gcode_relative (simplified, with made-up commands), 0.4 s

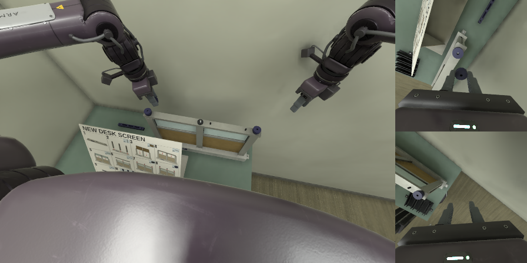R 508 -270 358, 0 -1 -100, 65 -76 0, 38. L 459 246 331, 7 -13 -99, 91 42 1, 29. Base. Camera 120 13 772, 47 9 -88, 19 -98 0

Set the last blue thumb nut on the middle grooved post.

T1 G91 G1 X0.2 Y-0.3 Z-0.2
T2 G91 G1 X-2.8 Y-103.6 Z5.9 A-0.3 B-0.1 C7.6 S0.0
